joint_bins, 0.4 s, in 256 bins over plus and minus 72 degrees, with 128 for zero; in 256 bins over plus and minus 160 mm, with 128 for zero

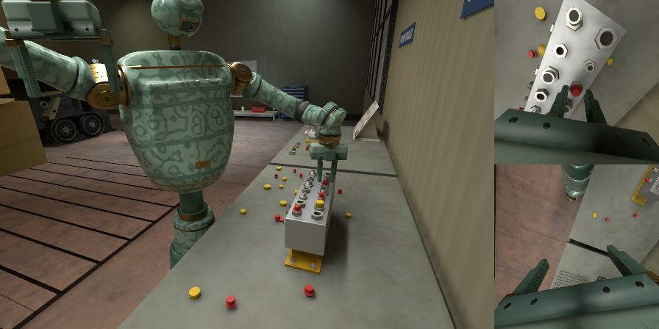R joints 142 59 -114 102 -110 131 -162, 382 -332 1383, 0 0 -100, 42 91 0, 110. L joints 42 52 -45 103 105 -120 35, 427 313 1046, 1 -2 -100, 70 71 -1, 30. Torso joints 492. Base. Camera 901 -367 1395, -76 56 -34, 60 80 -4

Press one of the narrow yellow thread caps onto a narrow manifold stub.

128 128 128 128 128 128 128 255 132 134 133 126 139 124 108 70 128 128 128 128
